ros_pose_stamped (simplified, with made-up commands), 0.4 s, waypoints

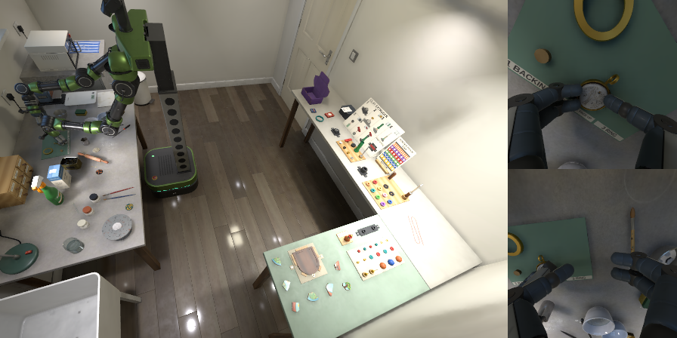R 731 -67 92, 0 1 -100, 11 -99 -1, 47, tips 0 -33 130, 12 32 131, -12 32 131. L 660 57 13, 0 -1 -100, 71 -71 1, 28, tips 0 23 129, 12 -21 131, -12 -22 131. Base. Camera -150 1447 1342, -28 -53 -80, -94 30 14
right_pose: {position: {x: 0.7313, y: -0.0670, z: 0.0924}, orientation: {x: -0.999, y: -0.053, z: 0.002, w: 0.003}}
right_gripper: {position: 0.0475}
right_thumb: {thumb_x: 0.0000, thumb_y: -0.0328, thumb_z: 0.1296}
right_index: {index_x: 0.0115, index_y: 0.0318, index_z: 0.1307}
right_middle: {middle_x: -0.0115, middle_y: 0.0317, middle_z: 0.1306}
left_pose: {position: {x: 0.6604, y: 0.0566, z: 0.0130}, orientation: {x: 0.924, y: 0.382, z: -0.001, w: 0.003}}
left_gripper: {position: 0.0277}
left_thumb: {thumb_x: 0.0000, thumb_y: 0.0230, thumb_z: 0.1287}
left_index: {index_x: 0.0115, index_y: -0.0210, index_z: 0.1310}
left_middle: {middle_x: -0.0115, middle_y: -0.0225, middle_z: 0.1312}
base: {forward: 0.0000, left: 0.0000, turn_left: 0.000}

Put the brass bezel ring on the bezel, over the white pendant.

right_gripper: {position: 0.0477}
right_thumb: {thumb_x: 0.0000, thumb_y: -0.0329, thumb_z: 0.1295}
right_index: {index_x: 0.0115, index_y: 0.0325, index_z: 0.1306}
right_middle: {middle_x: -0.0115, middle_y: 0.0325, middle_z: 0.1306}
left_pose: {position: {x: 0.6604, y: 0.0567, z: 0.0129}, orientation: {x: 0.924, y: 0.382, z: -0.001, w: 0.003}}
left_gripper: {position: 0.0446}
left_thumb: {thumb_x: 0.0000, thumb_y: 0.0323, thumb_z: 0.1297}
left_index: {index_x: 0.0115, index_y: -0.0321, index_z: 0.1310}
left_middle: {middle_x: -0.0115, middle_y: -0.0325, middle_z: 0.1313}
